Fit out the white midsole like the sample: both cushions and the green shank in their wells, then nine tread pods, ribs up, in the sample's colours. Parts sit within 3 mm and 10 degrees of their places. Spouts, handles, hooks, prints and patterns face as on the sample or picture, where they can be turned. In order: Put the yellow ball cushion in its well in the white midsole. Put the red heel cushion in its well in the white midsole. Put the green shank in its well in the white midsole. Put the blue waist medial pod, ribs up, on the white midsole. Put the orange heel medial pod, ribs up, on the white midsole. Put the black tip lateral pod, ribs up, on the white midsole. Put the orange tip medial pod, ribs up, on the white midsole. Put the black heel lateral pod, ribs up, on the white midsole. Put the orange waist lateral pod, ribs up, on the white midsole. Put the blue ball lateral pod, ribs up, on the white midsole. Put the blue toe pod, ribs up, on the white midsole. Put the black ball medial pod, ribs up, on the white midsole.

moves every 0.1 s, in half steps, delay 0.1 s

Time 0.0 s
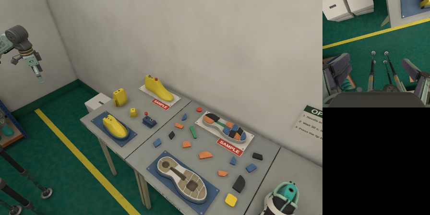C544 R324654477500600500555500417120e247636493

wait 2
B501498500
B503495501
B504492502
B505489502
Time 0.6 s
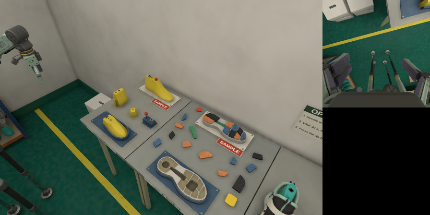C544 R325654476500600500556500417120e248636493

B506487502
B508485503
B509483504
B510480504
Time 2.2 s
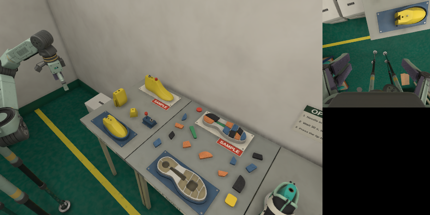C544 R366654457500600500561500421120e288636469

B522457508
B523457508
B523456508
B523455509
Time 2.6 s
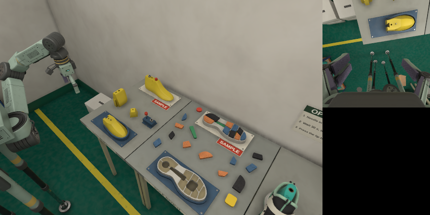C544 R383654451500600500563500422120e304636460

B523454509
B524454509
B524453509
B524453509
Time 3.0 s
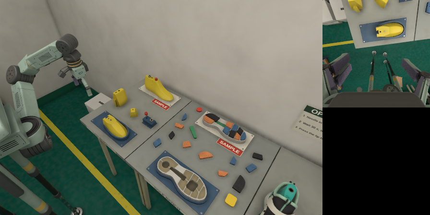C544 R398654445500600500564500424120e317636454

B523454508
B524453509
B524453509
B524454509
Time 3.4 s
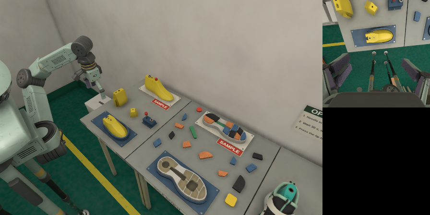C544 R416654439500600500566500425120e335636445

B524455508
B523457508
B522456509
B521457509
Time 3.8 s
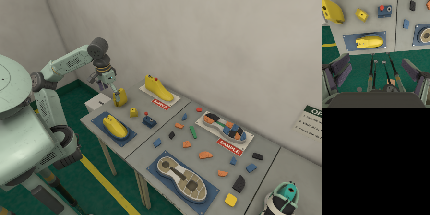C544 R436654433500600500569500427120e357636436

B522457508
B522459507
B521460507
B519462507
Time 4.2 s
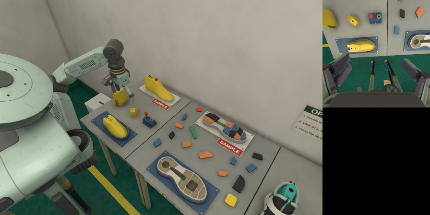C544 R453654428500600500570500429120e373636429

B518463507
B518465507
B517468507
B516469506
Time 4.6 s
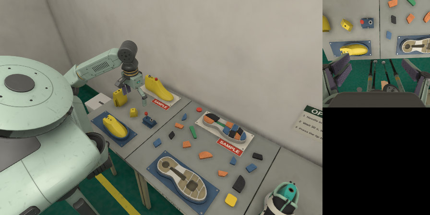C544 R465654424500600500571500430120e384636425

B515471505
B514472505
B513475505
B512477505
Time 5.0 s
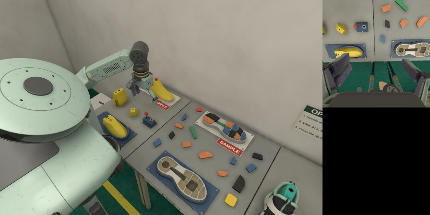C544 R476654422500600500573500431120e396636421

B511479504
B509481503
B508484503
B507486503
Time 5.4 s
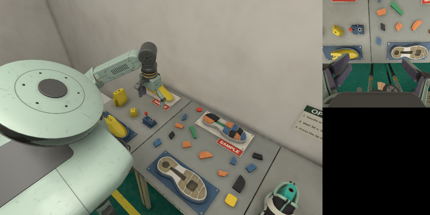C544 R484654420500600500573500432120e404636418

B505489502
B504492502
B503494501
B502496501
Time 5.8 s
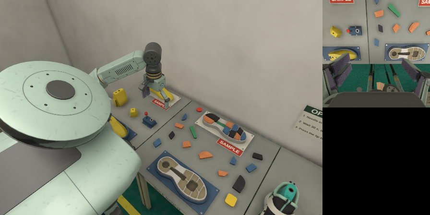C544 R489654419500600500574500433120e409636416

hold
hold
hold
hold
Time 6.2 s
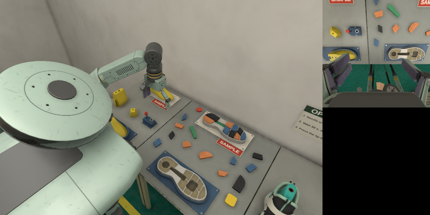C544 R489654419500600500574500433120e410636416

hold
R503504477507494493500
R507508452514486486500e475508488
R512514417520476478500e471508484
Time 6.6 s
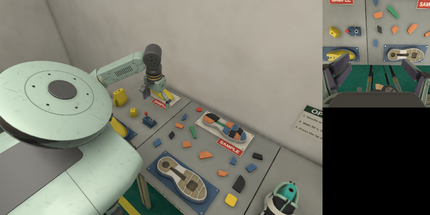C544 R490655414505600506577500436120e407636414

R518520392520468475500e479502487
R521522377515464475500e497494494
R521522375503464475500e520492509
R521522377491466479500e540490522
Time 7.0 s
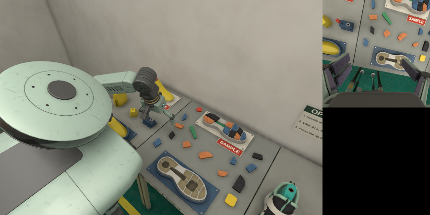C544 R493658392518596520589493454120e405636412

R523522379478468482500e545480518
R524522380471468487500e549474514
R523522382466468491500e558472514
R522520387466468494500e573476522
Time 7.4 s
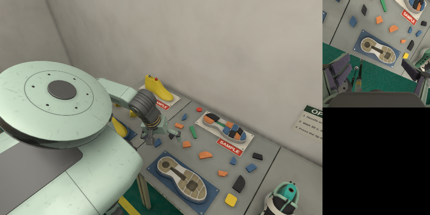C544 R497663367526596512595477480120e414631415

R519516404470470495500e581482525
R513512432480478497500e562488518
R507508461487488495500e535498511
R503502483494494497500e514502506
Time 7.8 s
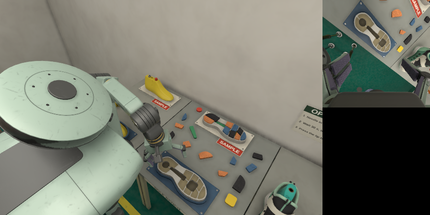C544 R501667348528596501596472504120e429626419

Re506502503
hold
hold
hold
B500495500
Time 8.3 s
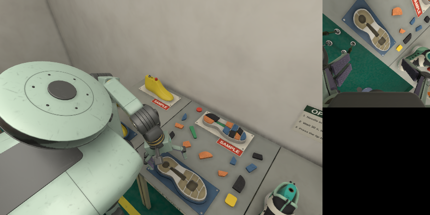C544 R501667348529596500596471505120e430626419

B500488500
B500485500
B500489500
hold
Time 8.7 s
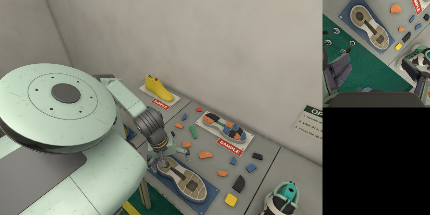C544 R505667345529596500596471505120e433626416

hold
hold
hold
hold
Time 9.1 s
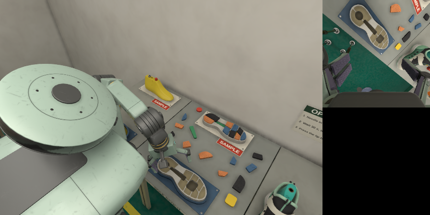C544 R505667345529596500596471505120e434626416

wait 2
R500508500e500508500
R500520500e500520500
R500532500e500534500
R500542500e500542500
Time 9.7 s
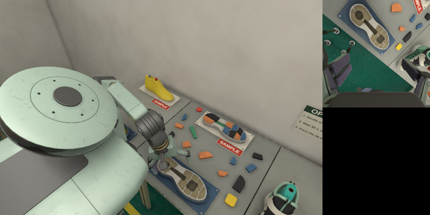C544 R505670345529596500596471505120e434628416

R500554500e499546501
R500554500e499546501
R500548500e499544501
R500542500e501544501
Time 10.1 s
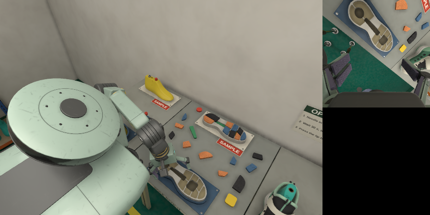C544 R505681344529596500596471505120e434637416

R500542500e501544501
R500542500e500544500
R500542500e500542500
R500542500e500542500
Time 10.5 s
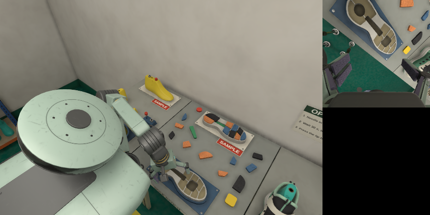C544 R505691344529596500596471505120e434649416

R500542500e500542500
R500540500e500542500
R500538500e500542500
R500532500e500540497
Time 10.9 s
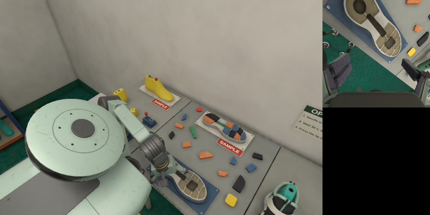C544 R505699344529596500596471505120e434656416

R500518500e500526497
hold
hold
hold
